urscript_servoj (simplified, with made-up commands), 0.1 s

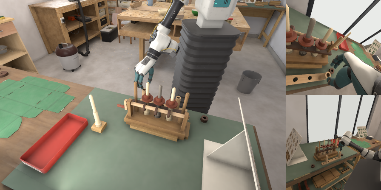R joints -1 28 111 -2 -87 55, 410 -423 150, 1 0 -100, 66 -75 0, 37, tips 15 21 124, 24 72 125, 6 73 125, -10 40 66, -21 39 59. Torso joints 447. Base. Camera 1037 -431 607, -76 0 -65, -1 100 1
servoj([-0.0142, 0.4832, 1.9456, -0.0387, -1.5214, 0.9593])
rq_move(157)
set_thumb([0.015, 0.021, 0.124])
set_index([0.024, 0.072, 0.125])
set_middle([0.006, 0.073, 0.125])
set_ring([-0.010, 0.040, 0.066])
set_little([-0.021, 0.039, 0.059])
set_torso([0.447])
set_base([0.000, 0.000, 0.0000])

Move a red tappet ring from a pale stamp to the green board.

servoj([0.1389, 0.4839, 1.9642, -0.0072, -1.6690, 0.8802])
rq_move(158)
set_index([0.023, 0.072, 0.125])
set_little([-0.021, 0.040, 0.059])
set_base([0.000, 0.000, 0.0002])
